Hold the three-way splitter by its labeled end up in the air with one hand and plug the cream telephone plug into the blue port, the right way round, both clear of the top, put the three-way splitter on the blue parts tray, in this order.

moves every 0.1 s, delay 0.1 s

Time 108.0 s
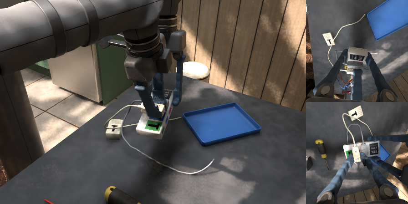C535 R501595377515597521533475591021e425536313 L505600393501598482593493464059e499559485

R499498500
R499497500
hold
hold
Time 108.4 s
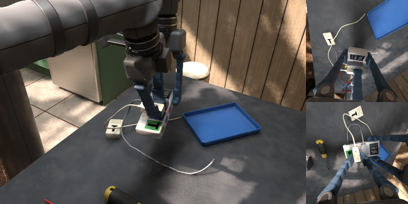C535 R501594377515597521533475591021e425535313 L504600393501598481593492464058e499559485

hold
R500500501500500500512
hold
hold
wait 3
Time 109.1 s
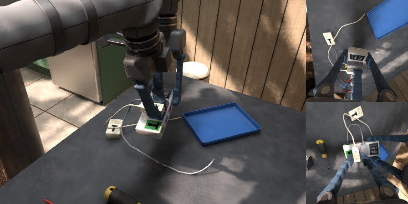C535 R501594377515597521533475591023e425535313 L504600393501598481593492464058e499559486

R500499500501500500517
R499494498504500498500
R498489496509499497513
R497485494514499495500 L501499500
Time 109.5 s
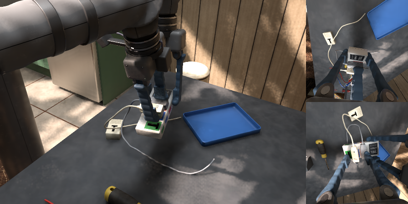C535 R501593377516596522532474591050e424535312 L504600393501598481593492465058e499559486

R497485493518499494515 L501499500499500501500
R498488493520500493500 L502499501496501503500
R498493492522500493508e468534481 L503499501492502505500
R498497491522501494500e467536484 L504500500488504508500
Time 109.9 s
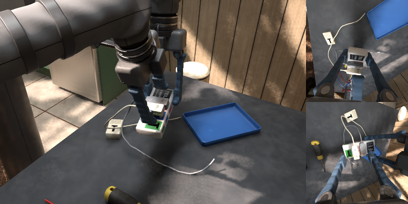C535 R500589375521590539529456585075e416541306 L505600393500598480593493464058e499560486

R497498488522502495500 L504501500485505510500
R497497488520504496500 L504502499483505511500
R497496490517505497500 L504502499482505511500e485531519
R498496494514505497500 L504502499481505512500
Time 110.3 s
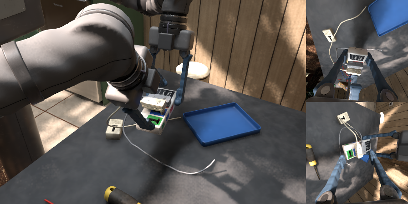C535 R499587372528576559527435571082e405552301 L506600393488593466592497461058e496567492

R499497497513505498500 L504503499481505512500
R499499498513505497500 L504503499481505512500
R499501499513506497500 L504502497481506512500
R500501500513506496500 L504502497481506512500
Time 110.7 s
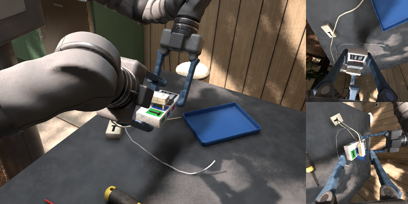C535 R499586370534565568529424558082e399558299 L507601393473581448589501455058e491576498

R502501504512506495500 L503501497481505512500
R508505516511505495500 L503501497484504510500
R514510526509504495500 L502500498488503507500
R518514530507503496500 L501500498493502504500
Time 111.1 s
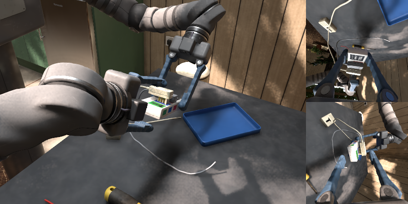C535 R499587371541553574528415545082e393565300 L508601392459564434586503449058e486583498

R517514527505502497500 L500499499
R510510518
R505505509
hold
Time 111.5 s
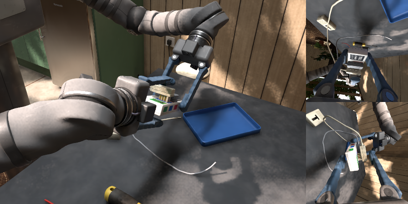C535 R505591380545546576526411538082e397572304 L509601391456558431585502448058e485585498

R500501500500500500460
R500500500500500500460
R500500500500500500460
hold
hold
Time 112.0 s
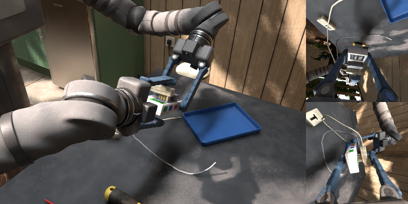C535 R505592381545546576526411538082e397573305 L509601391456558432585502448058e485585498

R500500500500500500460
R500500501500500500460
R500500501500500500460
R500500501501500500460
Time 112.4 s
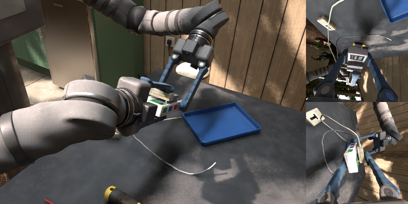C535 R505592381545546576526411538048e397573305 L509601391456559432585502447058e486585498

R500500501501500500460
R500499501501500500460
R500498501501500500460
R500498501501500500460
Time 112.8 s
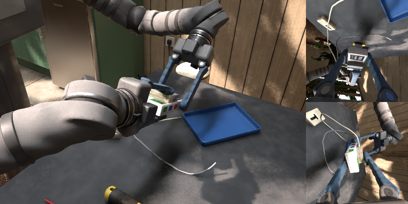C535 R505592381545546576527411538042e397572305 L509601391456558432585502447058e485585498

R500498501501500499460
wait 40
R500499501501500499524
hold
hold
hold
hold
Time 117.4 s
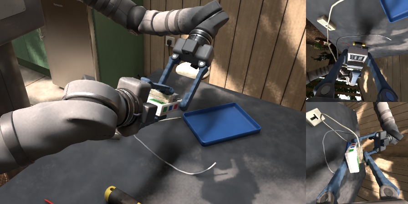C535 R505592381545546576527411538043e397573305 L509601391456558432585502447058e485585498

R500500500500500500500
R499499499500500500514
R494494489
R486487476
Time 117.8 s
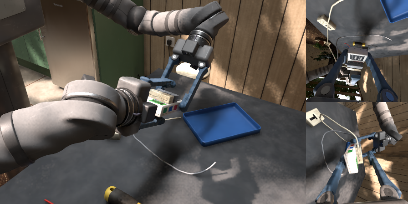C535 R505592381546546576526411538079e397573305 L509601391456558432585502448058e485585498

R478479461 L502500501500499501500
R474475454 L503500502501498501500
R477479458499501501500 L507499504502492501500
R483486469498502501500 L510498505503486502500
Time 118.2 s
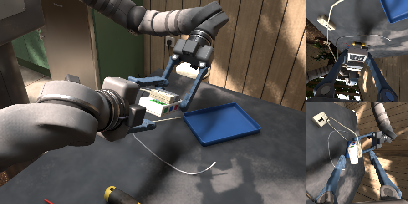C535 R499586371546546576526411538080e389569300 L509601391456558431586503448058e485585498

R490492482498502502500 L511498506504480502500
R494497489498503502500 L512498506505478503500
R497499493498503502500 L510497504505477503500
R498500495498503502500 L510497504505477503500e493503517
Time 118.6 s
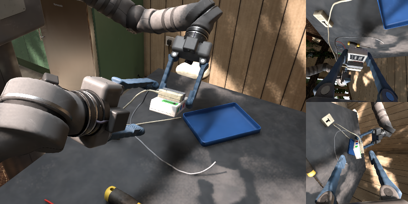C535 R495582362547548574529412539080e383565296 L512601393469561427594507466058e484585504

R499501496498503501500 L509497504505477503500e494503515
R499501497498503501500 L509497504505477503500
R500502498498503501500 L509497504505477503500
R500501499498503502500 L509497504505477503500
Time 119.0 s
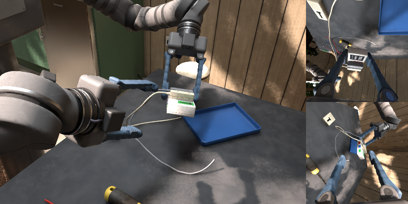C535 R494583361549551571532414540080e382564295 L516600394487565425599512493058e482586509

R501502499498503502500 L509498505505477503500
R501502499497503501500 L508497504505477503500
R500502499498503501500 L508497504506477503500
R500502500498503501500 L508498504506477503500
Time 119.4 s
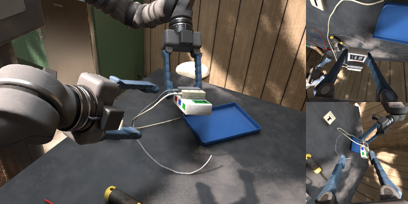C535 R494583360550553568535415541080e382563295 L519599396505569428597515521058e482585512

R500502500498503502500 L508498505506477503500
R501502500 L508498505505478503500
R501502500498503501500 L508498505505477503500e506497488
R501502501498502501500 L507498504505477503500
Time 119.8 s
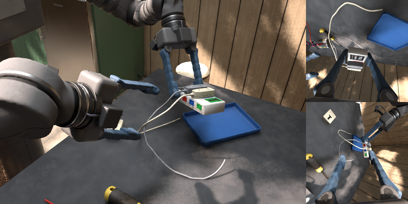C535 R494584360552556565537417541080e382562294 L521599397520575437587516546058e484583512

R501502501498503501500 L507498504506477503500
R501502501498502501500 L507498505506477503500
R501503501498503501500 L508498505506477503500
R501502501498503501500 L507499505506477503500
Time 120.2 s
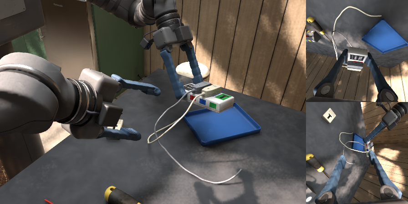C535 R495585361553558562540418542080e382561294 L524598399533579449571515569058e486581506

R502502501 L507499505506477502500
R502502501499502501500 L508499505506477502500
R501503501499502501500 L507499506505477502500
R501503502498502501500 L507500506505477503500
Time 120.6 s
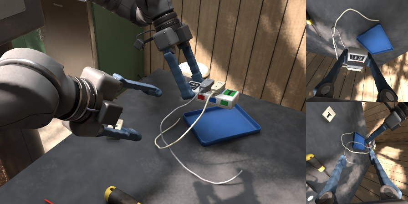C535 R495585361554559560542420542080e382561294 L526598401542584465550511586058e490578499

R501502502498502501500 L507500506505477503500
R501502501 L507501505506477503500
R501501500499501501500 L508503506506477503500
R500501500 L509505506506477503500e506487474
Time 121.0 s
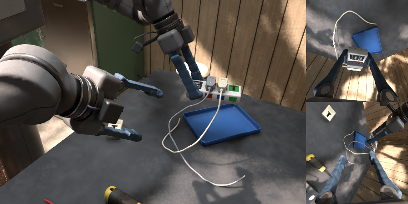C535 R496586361555561557544421543080e383560294 L529598403546587482525507597058e493574491

L513514508505479503500e502495480
R500500500500501500500 L518527510504482503500
R500500500 L522540511502485503500
L524549512501487504500
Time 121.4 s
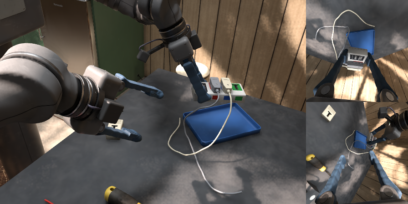C535 R496586361554562557544421543080e383560294 L533602405545589499500501600058e494571484

L519548508500491503500
L513543505499495502500
L506530502499498500500
L502516501
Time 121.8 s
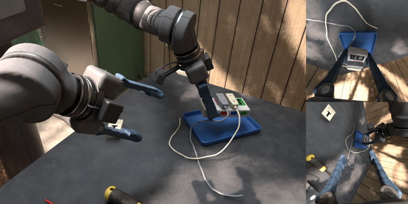C535 R496586361555562556545421543080e383560294 L540618408541591506487499599058e491576483

hold
hold
L500500500500500500500
hold
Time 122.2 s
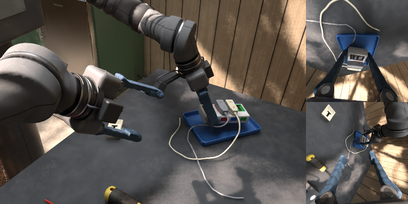C535 R496586361555562556545421543080e383560294 L540622408541591505487500599058e490578484

R503502500498500501460
R509508498494501505460
R517515496489503508460
R524521494485504512500
R528524492482505513500
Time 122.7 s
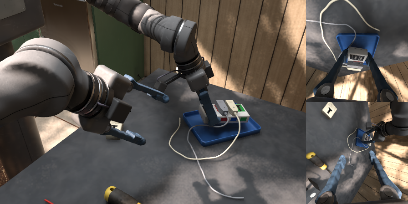C535 R499590361552569551550427547077e387559295 L540622408541591505487500599058e490578483

R529526492480506514460
R530527492480506514482
R530528492480506514500
R531528491480506515500
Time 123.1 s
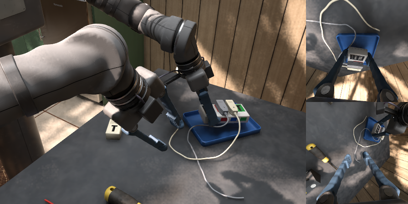C535 R508597359543583535561445556040e404553300 L540622408541591506487500599058e490578483

R531529491480506515500
R532530491480505515500
R533533490480505514500
R534535490480505513500
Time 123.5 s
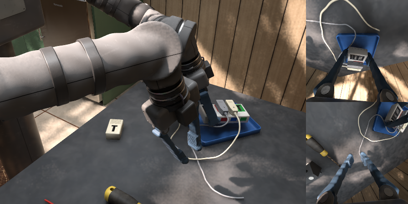C535 R518607356529595513573470562024e423546312 L540622408541591506487500599058e490578483

R535538491482505512500
R533539492484504511500
R528538494489503507500
R519534496
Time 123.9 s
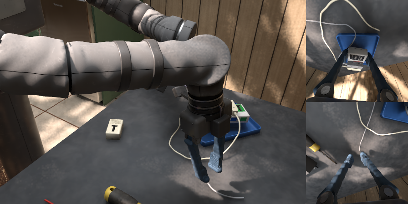C535 R531621352512599490579496561024e441544335 L540622408541591506487500599058e490578483

R511523498497501500500
hold
hold
R500502500
